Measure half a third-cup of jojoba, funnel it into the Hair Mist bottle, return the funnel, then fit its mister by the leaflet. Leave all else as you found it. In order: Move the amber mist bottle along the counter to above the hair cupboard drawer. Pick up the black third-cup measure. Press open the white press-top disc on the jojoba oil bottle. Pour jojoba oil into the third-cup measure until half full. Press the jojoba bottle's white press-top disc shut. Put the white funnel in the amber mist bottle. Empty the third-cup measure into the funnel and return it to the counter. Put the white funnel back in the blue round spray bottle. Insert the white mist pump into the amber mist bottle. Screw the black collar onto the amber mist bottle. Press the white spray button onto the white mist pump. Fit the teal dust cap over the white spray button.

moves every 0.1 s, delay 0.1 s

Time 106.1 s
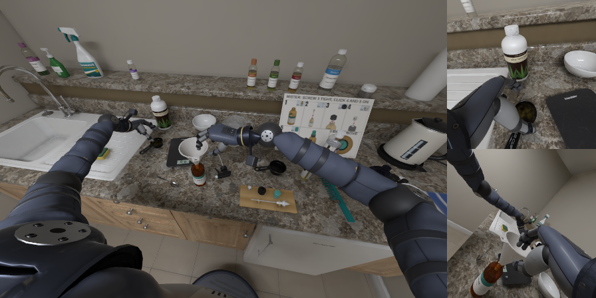C545 R483594340447583517420444523030t515524624i524569625m506569625r490541566l479539559e592578282 L402630407549587511521500402084t515503624i524404625m506404625r490460566l479461559e390588298 E519545

hold
Rt500504500i500497500m500496500
Rt500505500i500496500m500495500
Ri500496500m500495500
Rt500504500i500496500m500495500
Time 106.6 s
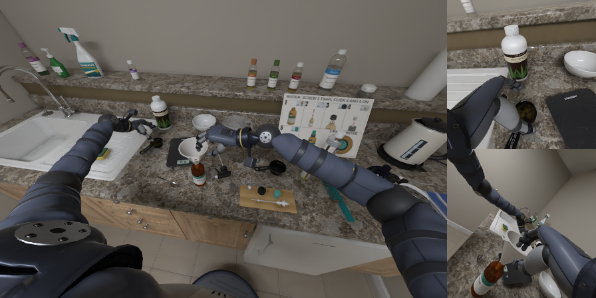C545 R482595340447583518420444523024t515527624i524566625m506566625r490541566l479539559e592579282 L402630407549587511521500402084t515503624i524404625m506404625r490460566l479461559e390588298 E519545

Rt500504500i500496500m500495500
Ri500496500m500495500
Rt500504500i500496500m500495500
Rt500504500i500496500m500495500
Rt499504500i500496500m500495500
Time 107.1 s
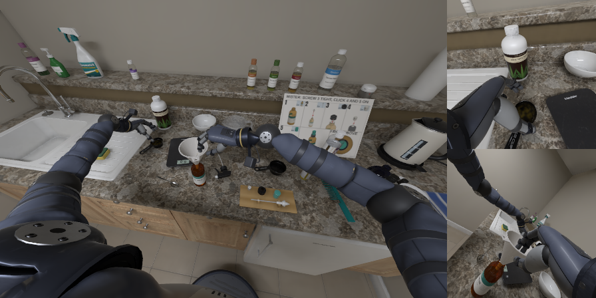C545 R482595340447583518420444523012t515533624i524560625m506558625r490541566l479539559e592578282 L402630407549587511521500402084t515503624i524404625m506404625r490460566l479461559e390588298 E519545

Rt499504500i500495500m500495500
Rt500504500i500495500m500495500
Rt500505500i500495500
Rt501505498i499498499m500497498
Rt502515494i498494497m499493496r500500498l500500498
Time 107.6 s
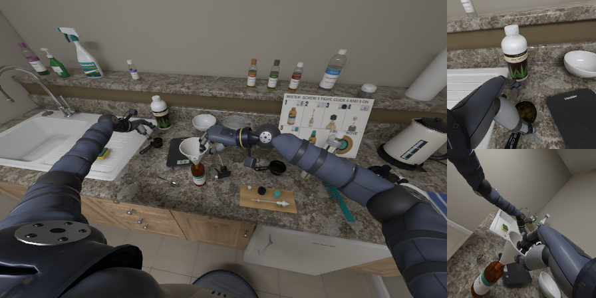C545 R482595340447583518420444523001t515537625i524554626m506552626r490541566l479539559e592578282 L402630407549587511521500402084t515503624i524404625m506404625r490460566l479461559e390588298 E519545

Rt503525489i497489495m499489493r500500497
Rt503527487i497488494m499487492r500500497l501500497
R500498500t503526488i497488494r500500497
R500492499m499486492r500500497l501501498
R500485499m503487493r500500497l500500498e503489502
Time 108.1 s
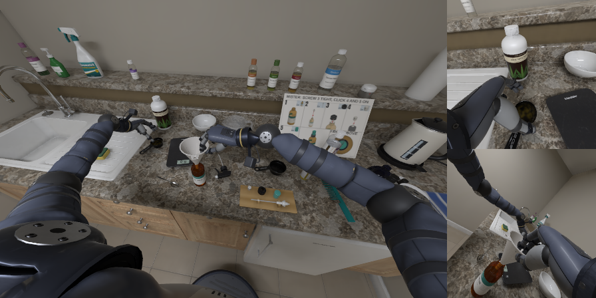C545 R482595340447583517420444523000t514540624i522553625m502551625r490540562l479539556e592578282 L402630407549587511521500402084t515503624i524404625m506404625r490460566l479461559e390588298 E519545

R500483499r500500497l500500498e502487503
R501482500e502489502
R501480499t502525488i498487495r500501497l500501498e502488502
R500479499e501486503
R500480499e500488503
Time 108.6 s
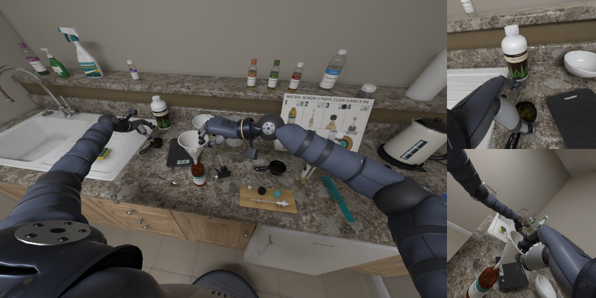C545 R483587340447583518420444523000t515540624i522553625m506551625r490540559l479540554e593572284 L402630407549587511521500402084t515503624i524404625m506404625r490460566l479461559e390588298 E519545

R500483499r500501499l500501498e502490501
R500490499
hold
Rt501525488r499501499
hold
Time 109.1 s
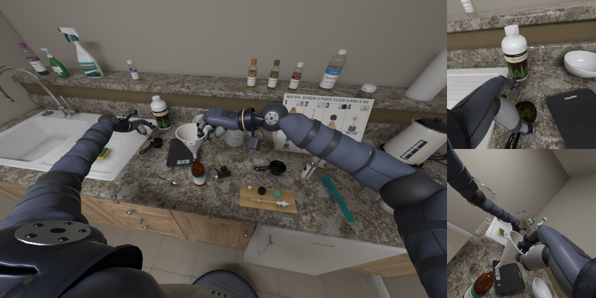C545 R483578340447583518420444523000t515540624i522553625m506551625r490542557l478542551e593567285 L402630407549587511521500402084t515503624i524404625m506404625r490460566l479461559e390588298 E519545

hold
hold
E499500
E484500
E456500
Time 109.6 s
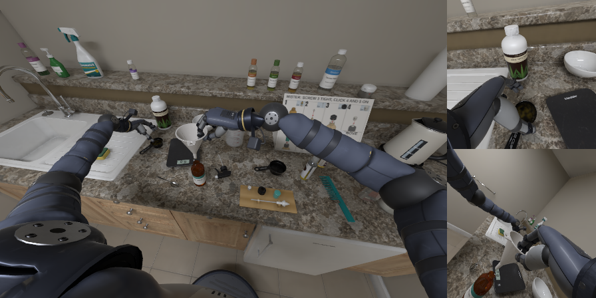C545 R483579340447583518420444523000t515540624i522553625m506551625r489543556l478542551e593568285 L402630406549587511521500402084t515503624i524404625m506404625r490460566l479461559e390588298 E519545

E422500
E395500
E384500
E391500
R500500500500500501500 E416500
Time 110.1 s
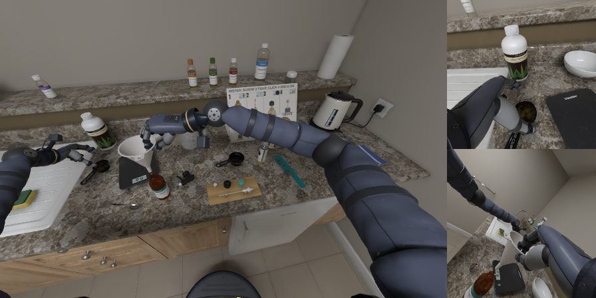C545 R439579324444583495418444489000t515540624i522553625m506551625r489543556l478542551e562568317 L339630353540587529559500419084t515503624i524404625m506404625r490460566l479461559e370588248 E496545

E450500
Rt500525489
hold
hold
hold
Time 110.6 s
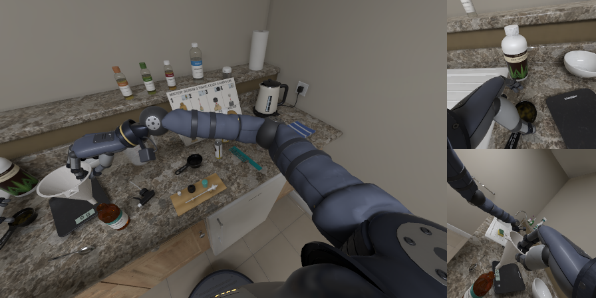C545 R413579302448582479425443466000t515540624i522553625m506551625r489543556l478542551e533568332 L309630301530587540580500440084t515503624i524404625m506404625r490460566l479461559e370588210 E479545

hold
hold
hold
R510493507500503500500
R520487515500506500500
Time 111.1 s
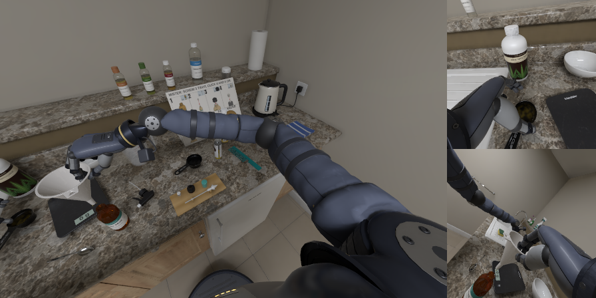C545 R413579302448582478425443466000t514540624i522553625m506551625r489543556l478542551e533568332 L309630300530587540580500440084t515503624i524404625m506404625r490460566l479461559e370588209 E479545

R529485523500508500500
R536485527500510500500e540484505
R540487530500511500500e547483503
R540490531500511500500
R540494531499511499500
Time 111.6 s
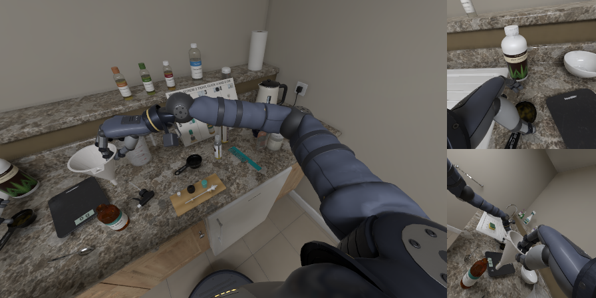C545 R429571315445582488420443479000t514540624i522553625m506551625r489543556l478542551e552561335 L309630300530587540580500440084t515503624i524404625m506404625r490460566l479461559e370588209 E479545

R540495531499511499500
R541497532500511500500t500525488i499488495e544496490
R541498532500511500500e541496489
R541499532500511499500e538498487
R541499532499511499500i497491496m499486491e536500485
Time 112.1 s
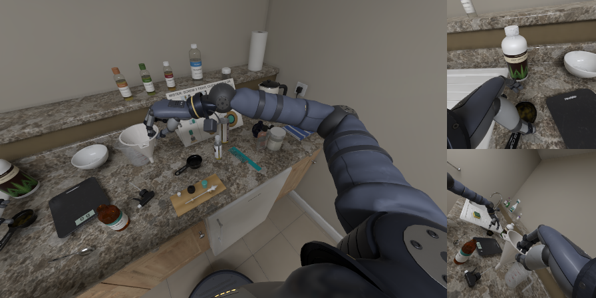C545 R452569333443582499418443497000t514540624i524552625m506552626r489543556l478542551e577558330 L309630300530587540580500440084t515503624i524404625m506404625r490460566l479461559e370588209 E479545

R540498532500511500500e536499483
R541502531500511500500e531499483
R541501532500511500500e530499482
R540501533500511500500e527501482
R540503532500511499500e523500483
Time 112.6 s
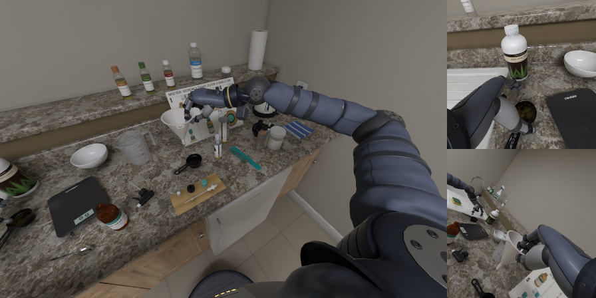C545 R472569350445583510418444513000t513539624i523552625m504552625r489543556l478542551e596557321 L309630300530587540580500440084t515503624i524404625m506404625r490460566l479461559e370588209 E479545

R540504532499511499500e520499484
R540504532499511500500e520499483
R541504532500511500500
R541504532500511500500
R540505532500511499500
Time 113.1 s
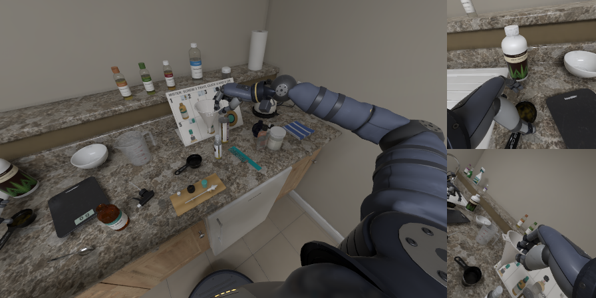C545 R497571370448583522424444532000t513540624i523552625m504552625r489543556l478542551e607558312 L309630300530587540580500440084t515503624i524404625m506404625r490460566l479461559e370588209 E479545

R540506532500512499500
R540507532500512500500
R540507532500511500500
R540508532500511500500
R539509532500511500500
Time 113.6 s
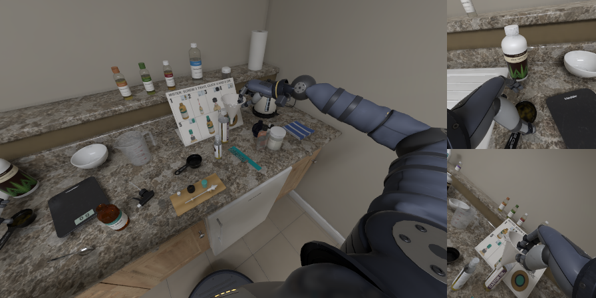C545 R520575389455583532432445548000t513540624i523552625m504552625r489543556l478542551e613559306 L309630300530587540580500440084t515503624i524404625m506404625r490460566l479461559e370588209 E479545

R539510532500512499500e503497497
R539511532500512499500
R539511531500511500500
R537514529500511500500i498490495m501486492
R534515527500511499500
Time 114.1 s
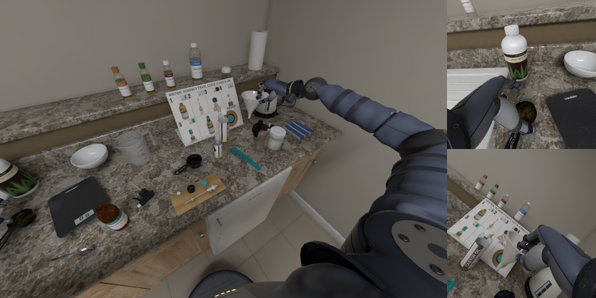C545 R542580407462584540444445562000t513540624i523552625m504552625r489543556l478542551e613559305 L309630300530587540580500440084t515503624i524404625m506404625r490460566l479461559e370588209 E479545

R529516523500509499500
R523517519500507500500
R518515515501506500500
R514512511501506500500
R509507507
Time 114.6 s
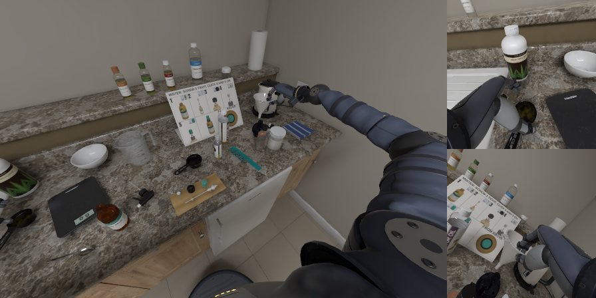C545 R557589419470584545454445570000t514540624i524552624m507552625r489543556l478542551e611562307 L309630300530587540580500440084t515503624i524404625m506404625r490460566l479461559e370588209 E479545

hold
hold
hold
R500500500
hold
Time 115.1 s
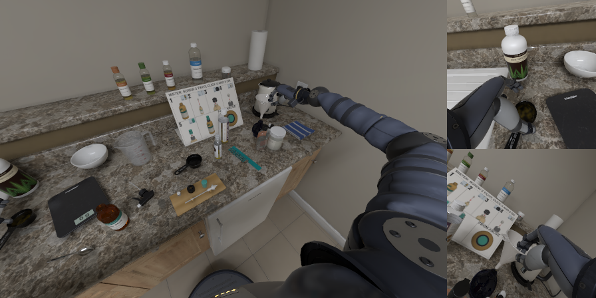C545 R559591421471584547456445571000t514540624i524552624m507552625r489543556l478542551e611563307 L309630300530587540580500440084t515503624i524404625m506404625r490460566l479461559e370588209 E479545

R500501500500501499500
R499507501500501498500
R499512502500500497500
R499516502
R500515501t502525488i498491496m497485491
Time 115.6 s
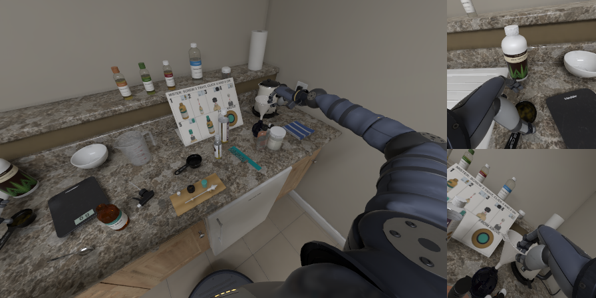C545 R559593422473584547456446572000t514540624i524552624m507552625r489543556l478542551e610563308 L309630300530587540580500440084t515503624i524404625m506404625r490460566l479461559e370588209 E479545

R500514500
R500513500
R500514499
R500513499
R501507500
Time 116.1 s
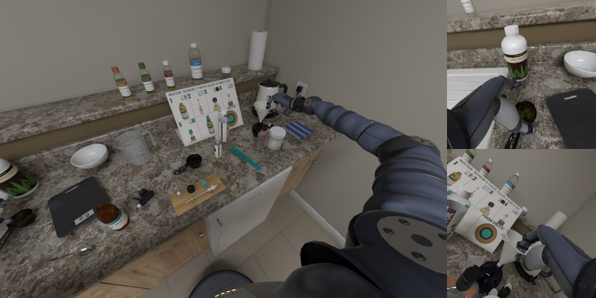C545 R559602422474584547455447572000t515540624i524552624m508551625r489543556l478542551e609567308 L309630300530587540580500440084t515503624i524404625m506404625r490460566l479461559e370588209 E479545

R501503500
R500501500
hold
R500500500
hold
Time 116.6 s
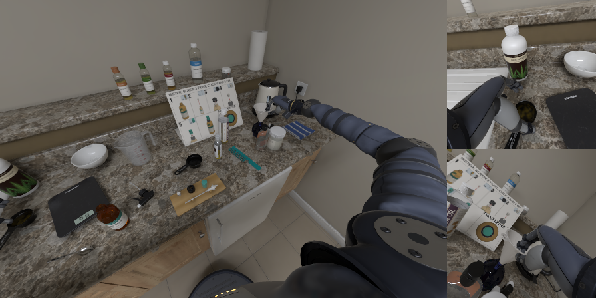C545 R559604422474584547455446572000t515540624i524552624m508551625r489543556l478542551e609568308 L309630300530587540580500440084t515503624i524404625m506404625r490460566l479461559e370588209 E479545

hold
Lt500501500i498498500m500506499
Rt502525489i497492497m496484491 Lt500504500i496495500m499527492
Lt500507499i493493499m499546471
Lt500507499i493494499m500541456
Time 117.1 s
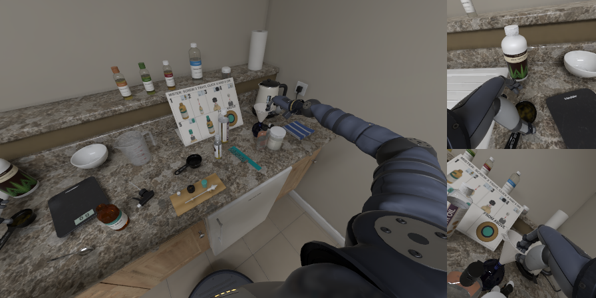C545 R559604422474584547455446572000t515540624i524552624m508551625r489543556l478542551e609568308 L309630300530587540580500440083t515504624i523402625m506409624r490460566l479461559e370588209 E479545

Ri498490496 Lt500505499m502522465
Li498499499m501506483
Lm500502493
Lm500500495
Rt502519492i498493497m498488493 L502499500t500496501i500504500
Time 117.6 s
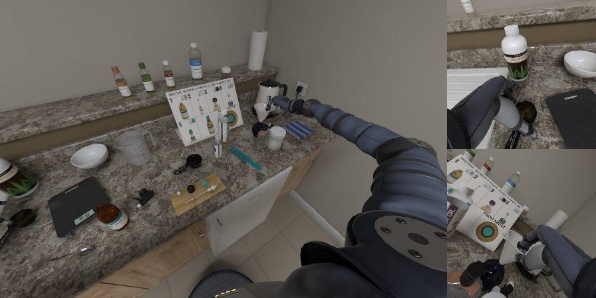C545 R559604422474584547455446572000t515540624i524553625m507551625r489543556l478542551e609568308 L309630300530587540580500440069t515512623i515398625m506457578r490460566l479461559e370588209 E479545

Rt501507498i499498499m499496498 L511492502499501501500t500489501i500511500
Rt500499500i500501500m500501500 L521485504498502502500t500487501
Rt500498500i500502500m500502500 L532480506497502503500t500488500i500506499
Rt500497500i500503500m500503500 L541478508497502504500t500488500i500509499
Rt500496500i500504500m500504500 L546479509496502504500t500488500i500512500
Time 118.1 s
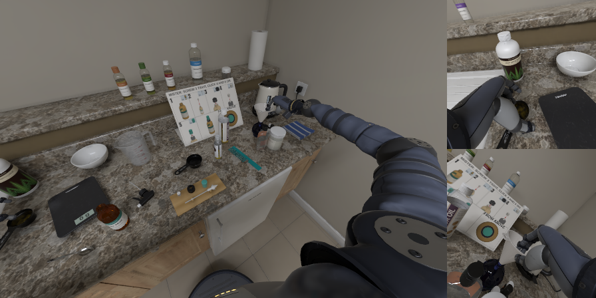C545 R559604422474584547455446572001t515537624i523554625m508553626r489543556l478542551e609568308 L317624302528588537579501438050t515498624i515410625m506456575r490460566l479461559e369585203 E479545

Rt500488500i500512500m499514499r500500503l500499504 L548482509496503503500t500488500i500511500
Rt500489500i500512500m499515499r500499504l500499503 L549484509496503503500t500489500i500512500
Ri500509500m499511500r500498507l501498505 L549485510496503504500t500491500i500505500
Rr500499504l500500503 L549486510496503504500t500493500i500505500
Rr500501503l500501503 L550487510496503503500t500498499i500506499m500500499r500500499
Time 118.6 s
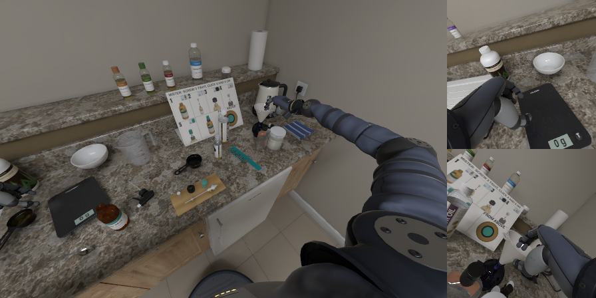C545 R559604422474584547455446572028t515526624i523568625m507569625r490541561l478540554e609568308 L344614307522593529576503435024t515481625i515427625m506456575r490460566l479461559e368580197 E479545

Rr500500502l500500502 L551489510496503503500t500499500i500502500m500500499r500499500
Rr500500502 L551490510496503504500t500496499i500504499r500500499
L550491510496503504500t501489498i501509498m500500498r500500497l500500498
R500498499r500499501l501500501 L551491510496503503500t500498500i500502500m500500501r501500500l501500500
R503491495e506490496 L551492510496503504500t500504501i499496501r500500501l500500501
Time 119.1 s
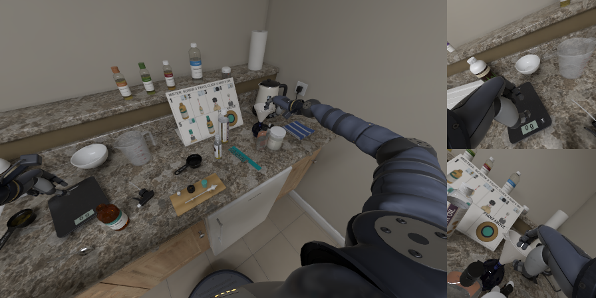C545 R559604422474584547455446572030t515525624i523569625m507570625r490541565l478540558e609568308 L372609312516596521572503431013t515473623i516434624m506457573r490460565l479461559e369586207 E479545

R506482490r500499501l501500501 L551493510496503504500
R507475487l500499501 L552494510496503504500
R507474486 L552495510496503504500t500501500e514509545
R506476488 L551496510496502504500i500499500e516507546
R504479491 L551497510496502504500e520507547
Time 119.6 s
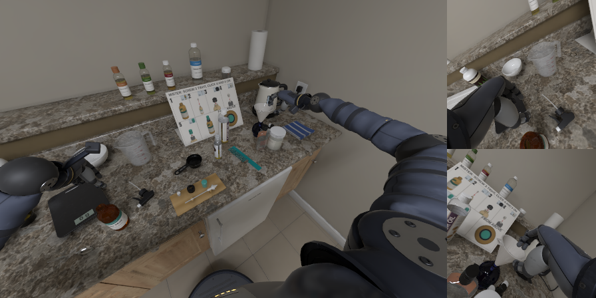C545 R561596418474584547455446572030t515525624i523569625m507570625r490540566l478539559e614561304 L397605317510599514569504427018t515477624i515430625m506456574r490460566l478461560e375593229 E479545

R502489495 L552499510496503504500e525506547
R501497499 L552499511496503504500e524497546
R500500500 L552500511496503503500e520485545
L552502510496503503500e518476544
L552503509496503504500e519468544
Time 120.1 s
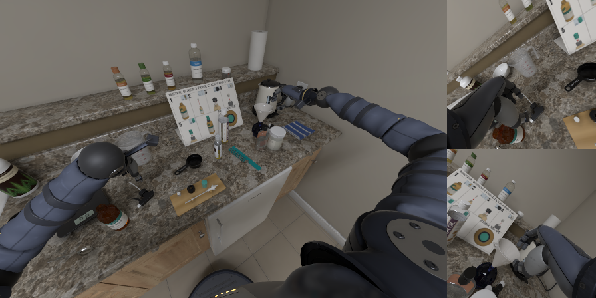C545 R563589414474584547455446572030t515525624i523569625m507570625r490540566l478539560e616559301 L429604322502600506564503424018t515477624i515430625m506456574r490460566l478461560e387592255 E479545

L551504509496502504500e524465543
L550507509496502504500e530470539
L550509510496503503500e535476535
L550511510496503503500e539477532
L550514509496503504500e541474529
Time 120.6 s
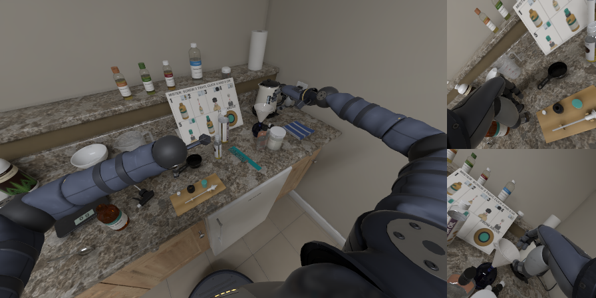C545 R563589414474584547455446572030t515525624i523569625m507570625r490540566l478539560e616559301 L457608328494600498560502420018t515477624i515430625m506456574r490460566l478461560e402576278 E479545

L547519508496503504500e544481524
L544524508497503503500e545497517
L539528507497502503500
L532531506497502503500
L523527504498502502500
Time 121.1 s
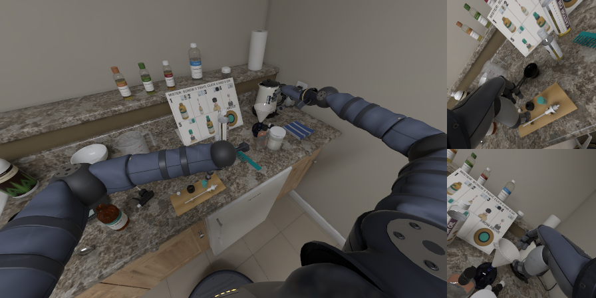C545 R563589414474584547455446572030t515525624i523569625m507570625r490540566l478539560e616559301 L482620332486599491557501418019t515477624i515430625m506456574r490460566l478461560e426570290 E479545

L515521502498502502500
L507512501
hold
hold
hold
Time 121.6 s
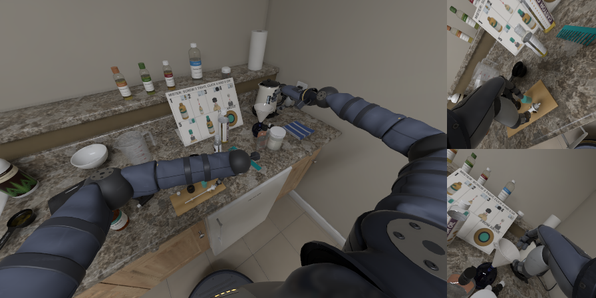C545 R563589414474584547455446572030t515525624i523569625m507570625r490540566l478539560e616559301 L489629333482598488555500416019t515477624i515430625m506456574r490460566l478461560e436575291 E479545

hold
E503500
E519500
E548500
E578500
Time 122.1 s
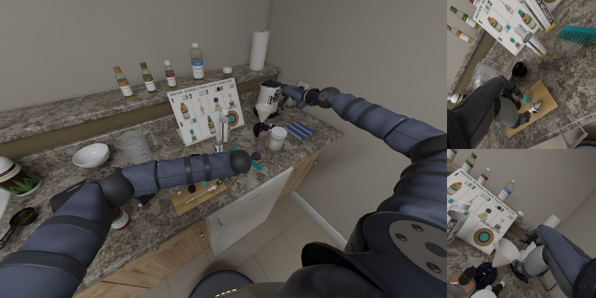C545 R567589413475584547457446573030t515525624i523569625m507570625r490540566l478539560e618559299 L491629334482598489553500415019t515477624i515430625m506456574r490460566l478461560e437575292 E480545

E595500
E591500
E566500
hold
hold
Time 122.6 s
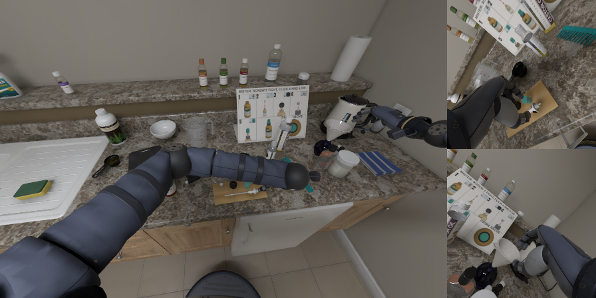C545 R639589367497584553492446584030t515525624i523569625m507570625r490540566l478539560e637559242 L537629327479598498512500401019t515477624i515430625m506456574r490460566l478461560e470575312 E505545

hold
hold
hold
hold
L500501500
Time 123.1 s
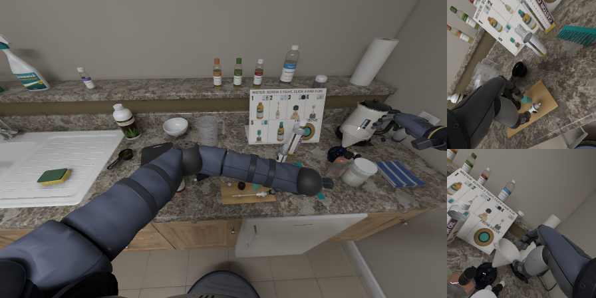C545 R646589359500584554496446584030t515525624i523569625m507570625r490540566l478539560e637559235 L542629325479598499507500400019t515477624i515430625m506456574r490460566l478461560e474575314 E508545

L501509500
L501517499500500499500
L500519499
L500518500e499517495
L500514500e499516495
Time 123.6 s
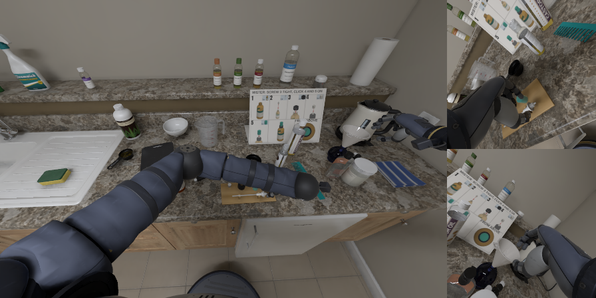C545 R646589359500584554496446584030t515525624i523569625m507570625r490540566l478539560e637559235 L543635325480598499507500400019t515477624i515430625m506456574r490460566l478461560e474578312 E508545

L500512500
L500511500
L500510500e499510496
L500506500
hold
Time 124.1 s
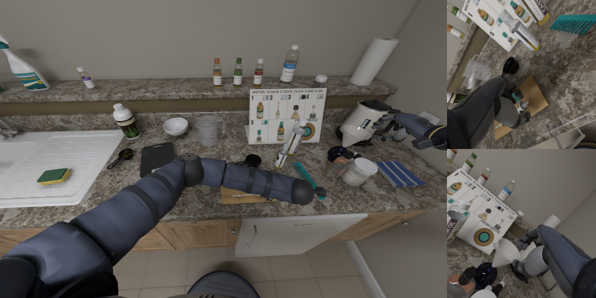C545 R646589359500584554496446584030t515525624i523569625m507570625r490540566l478539560e637559235 L543642325480598499507500400019t515477624i515430625m506456574r490460566l478461560e474585310 E508545

hold
Lt500496500i500504500
Lt500495500i500505500
Li500505500
Lt500496500i500505500
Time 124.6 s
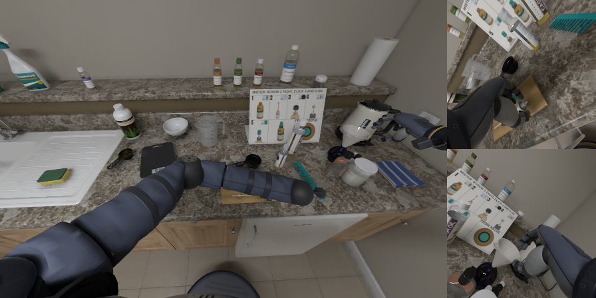C545 R646589359500584554496446584030t515525624i523569625m507570625r490540566l478539560e637559235 L543642325480598499507500400016t515475624i515432625m506457574r490460566l478461560e474585310 E508545

Lt500497500i500505500
Lt500496500i501505500
Lt500496500i501505500
Lt500496500i501505500
Lt500496500i500505500
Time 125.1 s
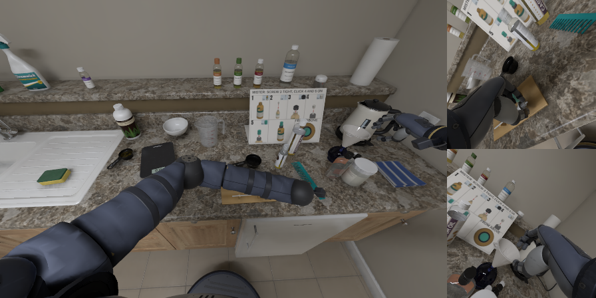C545 R646589359500584554496446584030t515525624i523569625m507570625r490540566l478539560e637559235 L543642325480598499507500400006t515469624i516439626m506457574r490460566l478461560e474585310 E508545

Lt500496500
Lt500497499i500504498m500500499
Lt500495498i501506497m500500497r500500497l501500497
hold
L499496500t500493498i501507498m500500497r500500497
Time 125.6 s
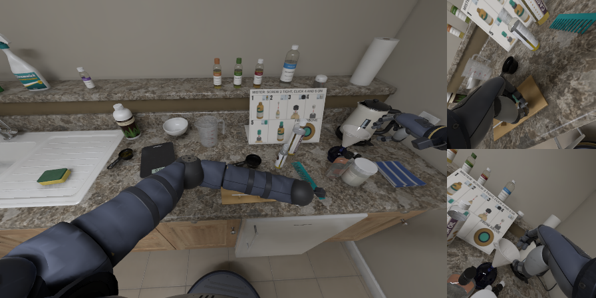C545 R646589359500584554496446584030t515525624i523569625m507570625r490540566l478539560e637559235 L543642325480598499507500400002t515466625i516443625m506456574r490460566l478461559e474585310 E508545

L500492500m500500497r500500497l500500498
L500491500i501506499m500500497l500500498
L500491499
L499488500m500500497r500499498l500499498
L500484500
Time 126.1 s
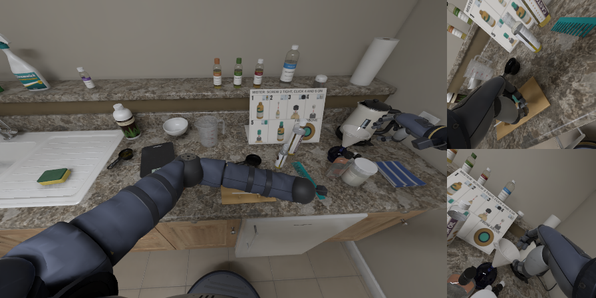C545 R646589359500584554496446584030t515525624i523569625m507570625r490540566l478539560e637559235 L543639325480598499507500400001t515466624i516443626m506456569r490460561l479461555e474584311 E508545

L500483500
L500485500
L500490500
hold
hold
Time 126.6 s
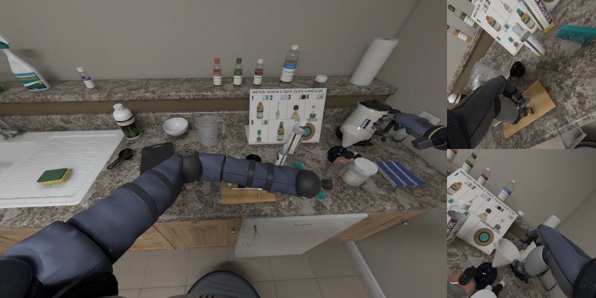C545 R646589359500584554496446584030t515525624i523569625m507570625r490540566l478539560e637559235 L543631325480598499507500400001t515466624i516443626m507456567r490459559l478460554e474581312 E508545

hold
hold
hold
L499500499
hold
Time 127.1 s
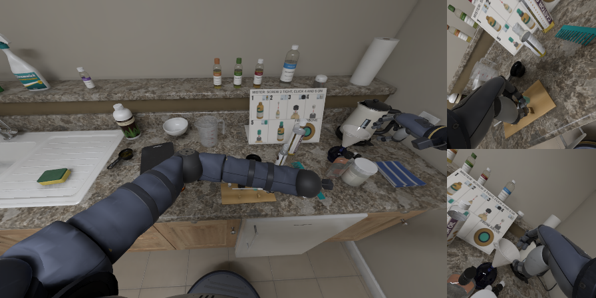C545 R646589359500584554496446584030t515525624i523569625m507570625r490540566l478539560e637559235 L543631325480598499507500400001t515466624i516443626m507456567r490459559l478460554e474581312 E508545

L499500500
hold
L499500500
L499498500500500499500t502494499i501507498r500499499
L496487500498502495500
